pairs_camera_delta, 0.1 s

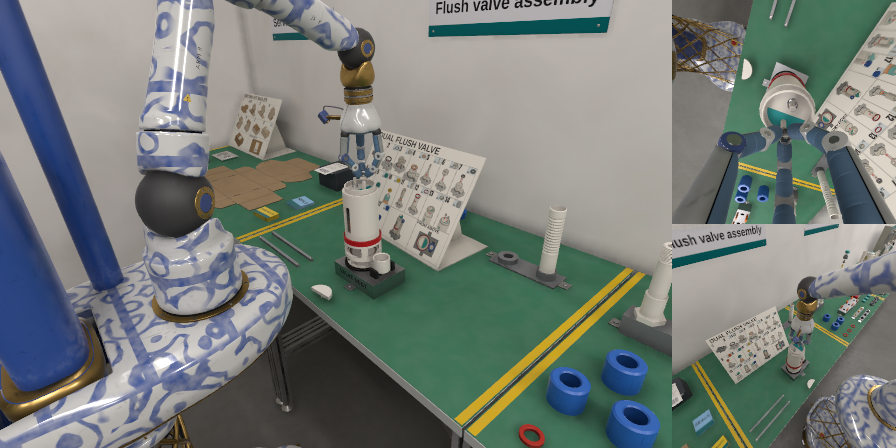R 59 -120 906, 8 89 45, 87 -28 40, 9, tips 0 -11 146, 12 6 146, -11 7 146. Base. Camera 593, -8 -89 -45

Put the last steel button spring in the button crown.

position x=+1 y=+3 z=-1 grip=-9 thumb thumb_x=+0 thumb_y=+7 thumb_z=-4 index index_x=-12 index_y=-6 index_z=-6 middle middle_x=+9 middle_y=-5 middle_z=-6 | base forward=+0 left=+0 turn_left=+0.0
